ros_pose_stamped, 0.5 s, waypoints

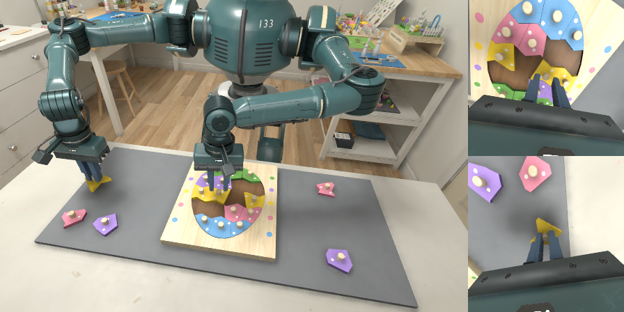R 501 -321 56, 0 -1 -100, 8 -100 1, 12. L 467 9 64, 0 -1 -100, 22 -97 1, 24. Base. Camera 885 113 529, -75 -12 -65, -19 98 4
right_pose: {position: {x: 0.5007, y: -0.3209, z: 0.0557}, orientation: {x: 0.999, y: 0.038, z: -0.003, w: 0.005}}
right_gripper: {position: 0.0123}
left_pose: {position: {x: 0.4668, y: 0.0095, z: 0.0638}, orientation: {x: 0.994, y: 0.113, z: -0.001, w: 0.004}}
left_gripper: {position: 0.0245}
base: {forward: 0.0000, left: 0.0000, turn_left: 0.000}

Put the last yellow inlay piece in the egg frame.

right_pose: {position: {x: 0.4916, y: -0.2099, z: 0.0854}, orientation: {x: 0.993, y: -0.120, z: -0.002, w: 0.004}}
right_gripper: {position: 0.0004}
left_pose: {position: {x: 0.4415, y: 0.0845, z: 0.0880}, orientation: {x: 1.000, y: 0.022, z: 0.000, w: 0.004}}
